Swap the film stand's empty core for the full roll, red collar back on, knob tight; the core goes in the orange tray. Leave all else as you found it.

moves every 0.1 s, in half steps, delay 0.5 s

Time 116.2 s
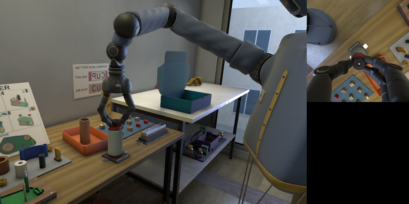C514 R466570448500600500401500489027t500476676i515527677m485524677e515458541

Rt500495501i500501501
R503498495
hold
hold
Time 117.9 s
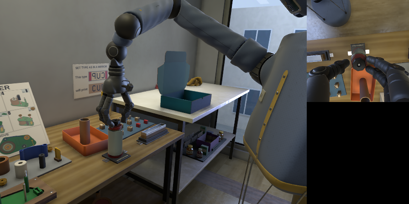C514 R466570448500600500436500423045t500465677i515533678m485533678e519446536

R499496496500404500500e510476480
R499498496500404500500
R499498496500404500500e511474475
R501496496500402500500
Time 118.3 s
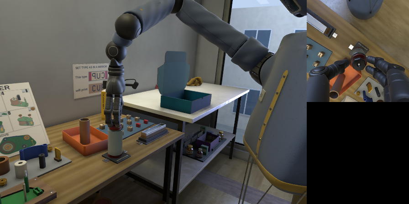C514 R466570448500600500504500400045t500465677i515533678m485533678e522440533

R501496496500402500500e511476475
R501498496498404500500
R501498496498404500500e511476475
R501496496500404502500
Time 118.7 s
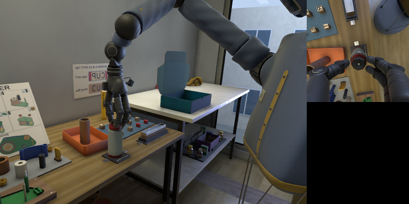C514 R465570448500600500571500429045t500465677i515533678m485533678e524434528

R503496495500404502500
R505498495500402500500e512478469
R504498497500402500500
R504496497500400500500e514476467
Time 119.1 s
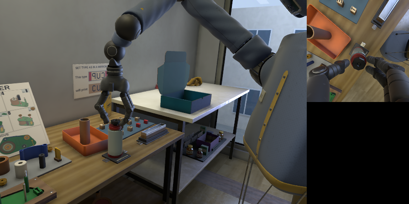C514 R465570447500600500600500497045t500465677i515533678m485533678e527428522

R505496497500398500500
R505498497498398500500e515476464
R506498499498398500500
R504496499500400500500
